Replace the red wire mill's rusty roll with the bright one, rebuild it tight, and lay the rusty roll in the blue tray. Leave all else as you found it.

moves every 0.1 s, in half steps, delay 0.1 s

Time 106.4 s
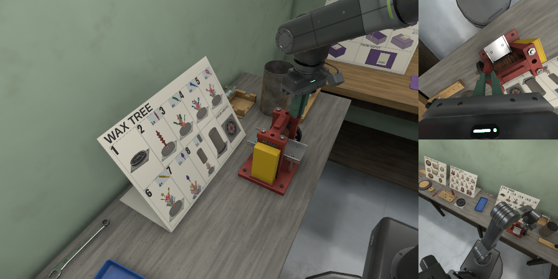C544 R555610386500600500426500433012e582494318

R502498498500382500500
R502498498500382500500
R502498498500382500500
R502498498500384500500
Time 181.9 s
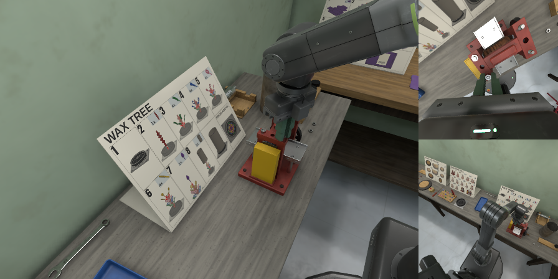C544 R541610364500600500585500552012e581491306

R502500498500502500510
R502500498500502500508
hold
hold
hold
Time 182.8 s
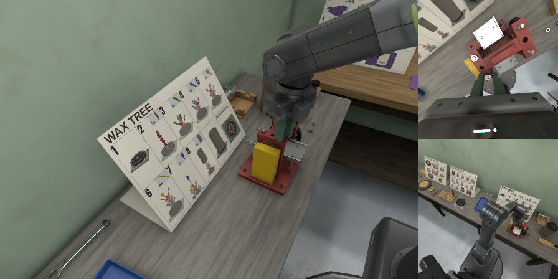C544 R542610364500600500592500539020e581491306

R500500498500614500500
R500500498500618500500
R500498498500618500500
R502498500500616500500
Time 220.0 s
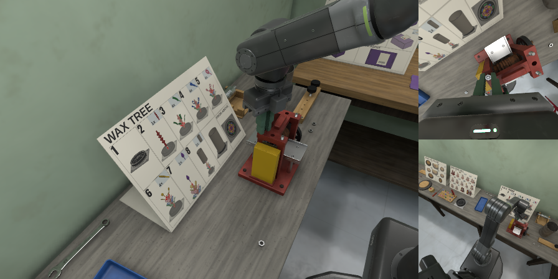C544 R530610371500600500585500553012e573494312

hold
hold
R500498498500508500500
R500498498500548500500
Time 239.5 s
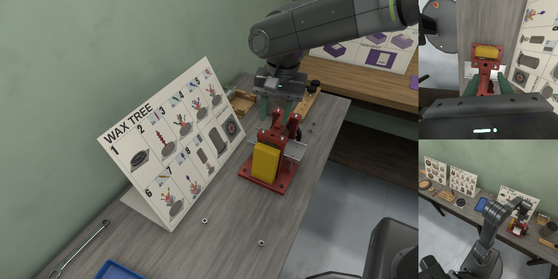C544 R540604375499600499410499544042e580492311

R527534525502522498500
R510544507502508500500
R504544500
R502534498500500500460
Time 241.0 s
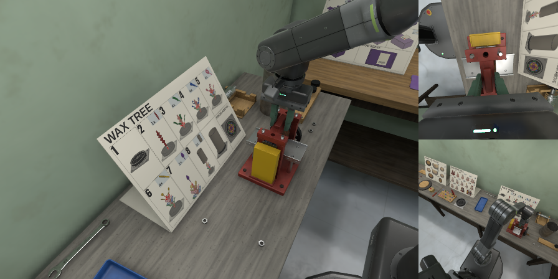C544 R543612379500600500416500553028e577494316

R500442496
R493442486
R482450469
R465462446
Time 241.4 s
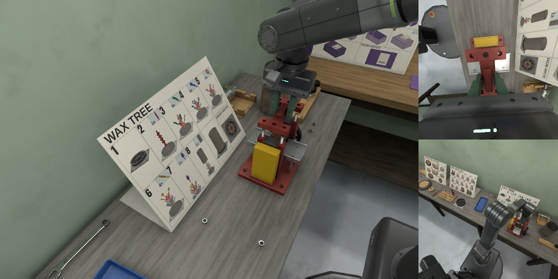C544 R541602376500600500416500554028e581492310

R454470426
R449488415
R449506413
R450528419
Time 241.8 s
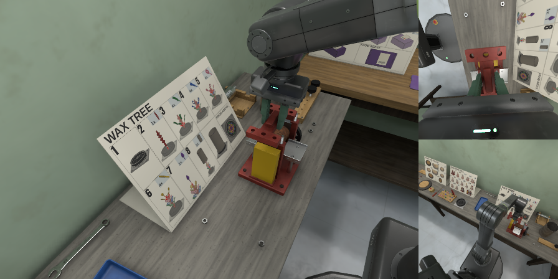C544 R531600359500600500416500553028e582490301

R454546424
R461564434
R467576446
R474586457
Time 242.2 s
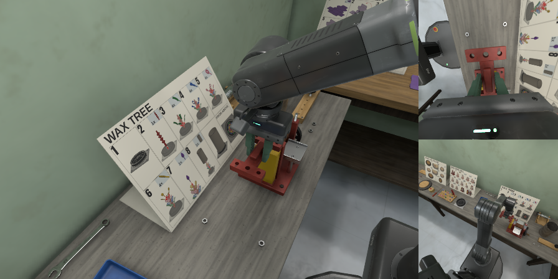C544 R522614345500600500416500554028e573492301

R480592465
R489596475
R493596482500500500500
R497590488
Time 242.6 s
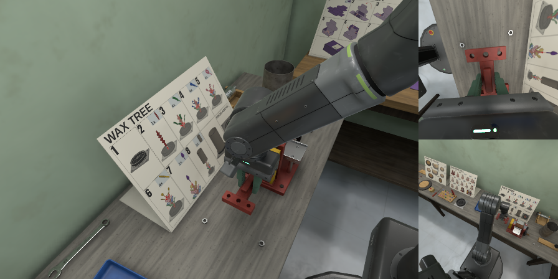C544 R518635339500600500415500553028e557499305

R500578494
R502558498
R502540498
R502526498
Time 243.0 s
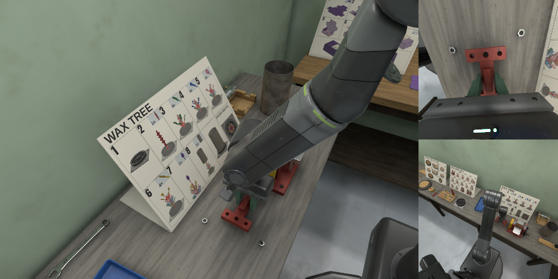C544 R518649338500600500415500553028e546507309

R502518498
R502508500
hold
hold
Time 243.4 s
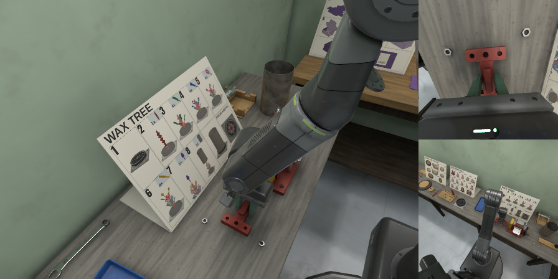C544 R518652338500600500415500553028e543509310

hold
hold
hold
R502500500500500500514
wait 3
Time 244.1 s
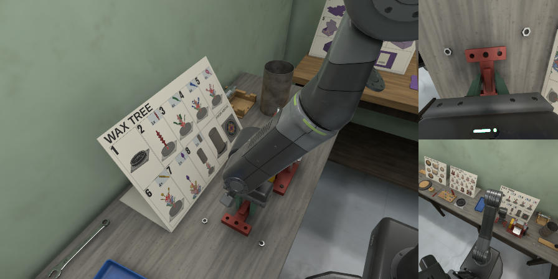C544 R518652338500600500415500553040e543509310

hold
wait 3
R502480498
R502458500500500500538
R504432502
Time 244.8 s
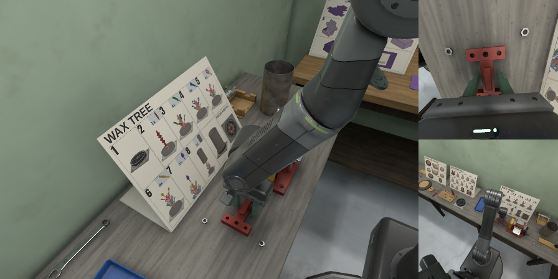C544 R518648338500600500416500553042e546506309

R506414508
R515404521
R524404535
R533410548
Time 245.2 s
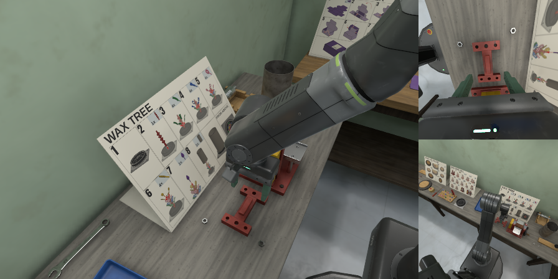C544 R521629343500600500416500554080e562497305

R539420558
R543436566
R544454568
R537480556
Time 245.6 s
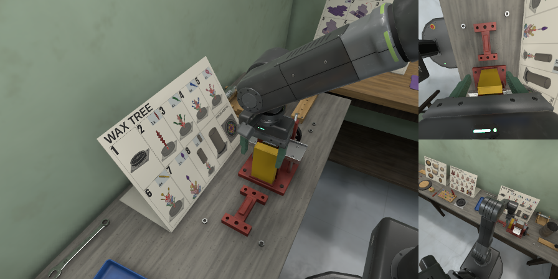C544 R528616354500600500415500553080e572493305

R524502539
R513526519
R504542506
R502544500
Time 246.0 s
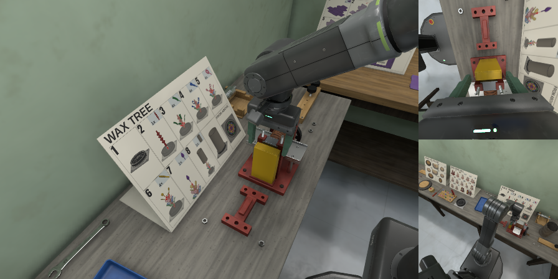C544 R532619362500600500415500553080e572494311

R500534498
R502518498
hold
hold
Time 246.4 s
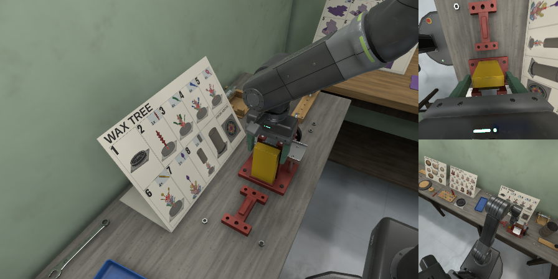C544 R532624362500600500416500553080e569496313

R500498498500500500472
hold
hold
hold
hold
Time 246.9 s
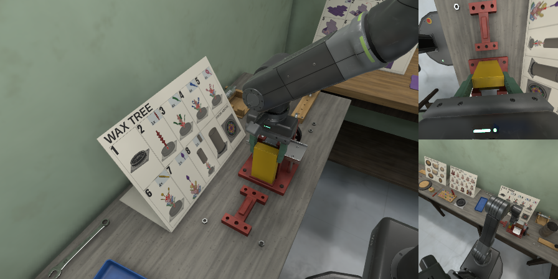C544 R532624362500600500416500553063e569496313

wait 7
R502484498
R500470496
R493468486
R487476475
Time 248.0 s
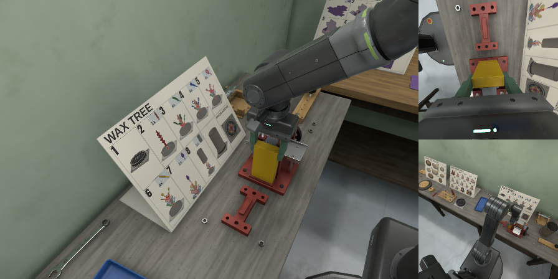C544 R532620361500600500416500554063e572494310

R480486467
R474490463
R458492470
R443492479
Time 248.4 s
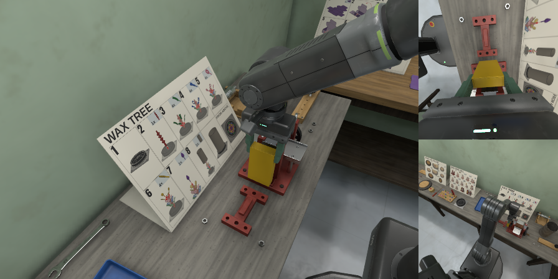C544 R527618354500600500415500553063e571494306

R423498480
R409506477
R413518479
R429528482
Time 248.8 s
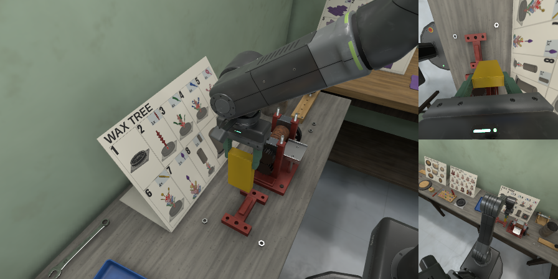C544 R512618351501600500416501554063e564497306

R457534488
R482534495
R496530498
R500524500
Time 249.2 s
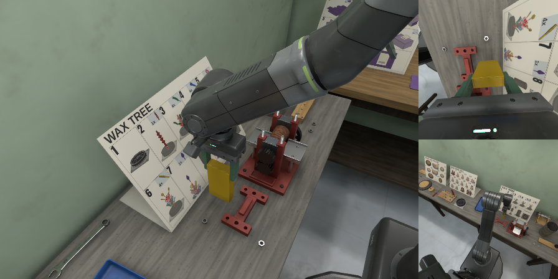C544 R501626348500600500416500554063e553502308

R502512500
hold
hold
R502500498500500500517
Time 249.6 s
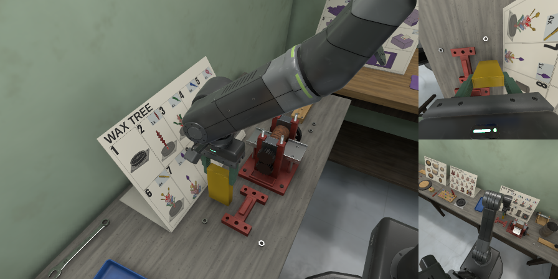C544 R501628348500600500415500553063e552503308

hold
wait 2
R502500500
hold
hold
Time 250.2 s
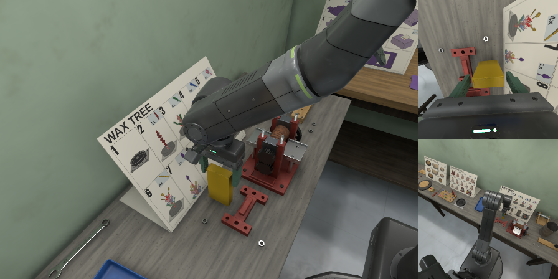C544 R501628348500600500415500553080e552503308

hold
R502482500
R502462500500500500460
R506446502500496500500
R512438507500490502500
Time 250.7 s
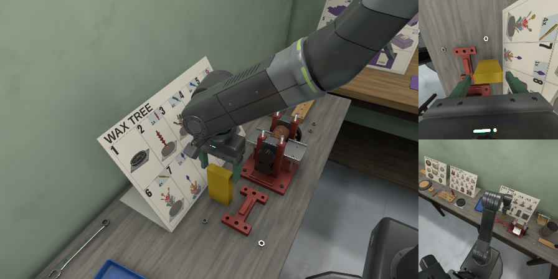C544 R501623348500600500415500553080e554501307

R529436525500474502500
R550440541500456500500
R567450555500440498500
R575460560500432500500
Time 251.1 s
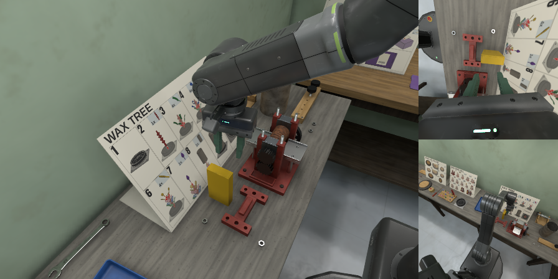C544 R509610355499600500405499531040e564496306

R579470564500428500500
R584478566502426500500
R584488568502424498500
R584494568500424498500
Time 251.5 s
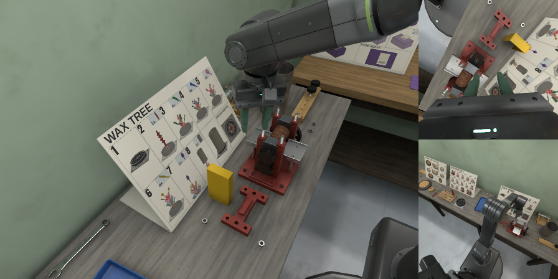C544 R528604371499600500404499471040e575493310

R582504568500424498500
R580512566502426500500
R571526558502434500500
R559536549502444500500
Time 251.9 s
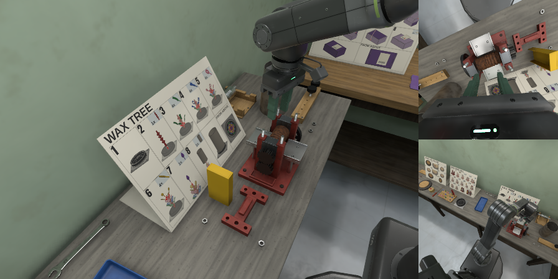C544 R545607385499600499432499427040e579494317

R538546532502464498500
R521548513500482498500
R506542504
R502532500502498500475
